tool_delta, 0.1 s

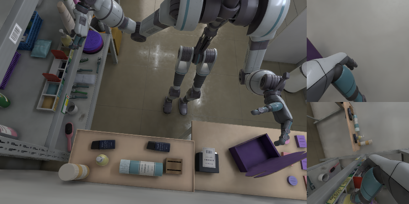R -408 838 694, -65 74 -16, 23 0 -97, 65, tips 21 15 153, 29 101 155, 6 101 155. L 494 666 166, -80 -15 -57, -58 -4 82, 119, tips 21 13 152, 30 -130 154, 6 -130 154. Base. Camera 1045, 5 93 36, 100 -6 0

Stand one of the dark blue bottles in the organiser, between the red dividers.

R510553502500511503501t500500500i500500500m500500500 L500500501500500500500 B500500500
